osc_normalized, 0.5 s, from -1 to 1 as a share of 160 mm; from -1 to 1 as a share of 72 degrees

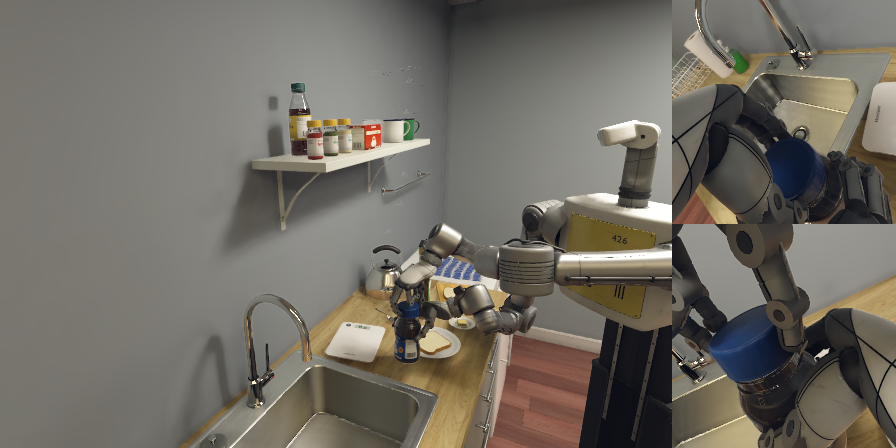R 537 -261 1063, 82 24 -52, 27 -96 -1, 68, tips 12 8 134, 25 91 135, 6 94 135, -11 90 131. L 531 -264 1138, 1 0 -100, -99 -14 -1, 59, tips 12 -13 134, 26 -88 136, 7 -87 135, -11 -47 60. Camera 1035 656 1697, -29 -92 -27, -95 31 -4

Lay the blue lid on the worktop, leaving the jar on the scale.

[0.000, 0.000, 0.000, 0.000, 0.000, 0.000, -0.03, 0.000, 0.000, 0.000, 0.000, 0.000, 0.000, 0.000, 0.000, 0.000, 0.000, 0.000, 0.000, 0.001, 0.002, 0.116, 0.000, 0.000, 0.000, 0.16, 0.000, 0.000, 0.000, 0.000, 0.000, 0.000, 0.000, 0.000, 0.000, 0.000, 0.000, 0.000]
